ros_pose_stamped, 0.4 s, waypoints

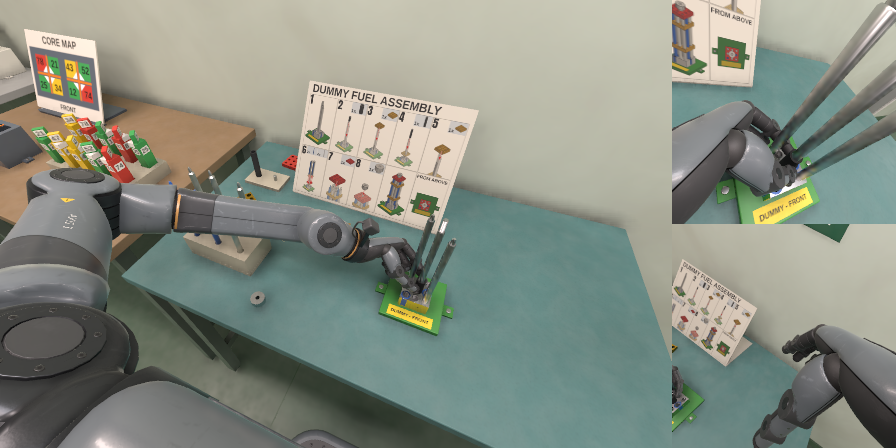R 502 -258 430, -5 26 -97, 99 17 0, 96, tips 17 -13 122, 29 106 123, 6 107 125, -18 107 121. L 462 -4 66, -30 -79 -53, -95 18 26, 4, tips 16 -32 123, 25 -59 124, 6 -45 64, -14 -43 56. Base. Head 22 47. Camera 123 30 563, 63 26 -74, 38 -93 0
right_pose: {position: {x: 0.5023, y: -0.2575, z: 0.4302}, orientation: {x: -0.640, y: -0.757, z: -0.084, w: 0.101}}
right_gripper: {position: 0.0960}
right_thumb: {thumb_x: 0.0169, thumb_y: -0.0127, thumb_z: 0.1219}
right_index: {index_x: 0.0291, index_y: 0.1060, index_z: 0.1235}
right_middle: {middle_x: 0.0056, middle_y: 0.1070, middle_z: 0.1246}
right_ring: {ring_x: -0.0180, ring_y: 0.1068, ring_z: 0.1211}
left_pose: {position: {x: 0.4625, y: -0.0042, z: 0.0658}, orientation: {x: 0.604, y: -0.634, z: 0.207, w: 0.436}}
left_gripper: {position: 0.0040}
left_thumb: {thumb_x: 0.0155, thumb_y: -0.0316, thumb_z: 0.1230}
left_index: {index_x: 0.0246, index_y: -0.0589, index_z: 0.1239}
left_middle: {middle_x: 0.0056, middle_y: -0.0452, middle_z: 0.0637}
left_ring: {ring_x: -0.0136, ring_y: -0.0429, ring_z: 0.0561}
base: {forward: 0.0000, left: 0.0000, turn_left: 0.000}
head: {pan: 0.387, tilt: 0.828}

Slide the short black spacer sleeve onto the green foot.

right_pose: {position: {x: 0.5026, y: -0.2575, z: 0.4301}, orientation: {x: -0.640, y: -0.757, z: -0.084, w: 0.101}}
right_thumb: {thumb_x: 0.0168, thumb_y: -0.0127, thumb_z: 0.1219}
left_pose: {position: {x: 0.4626, y: -0.0041, z: 0.0732}, orientation: {x: 0.604, y: -0.634, z: 0.206, w: 0.436}}
left_gripper: {position: 0.0084}
left_thumb: {thumb_x: 0.0154, thumb_y: -0.0291, thumb_z: 0.1231}
left_index: {index_x: 0.0247, index_y: -0.0621, index_z: 0.1243}
left_middle: {middle_x: 0.0056, middle_y: -0.0453, middle_z: 0.0637}
left_ring: {ring_x: -0.0136, ring_y: -0.0430, ring_z: 0.0560}
head: {pan: 0.385, tilt: 0.828}
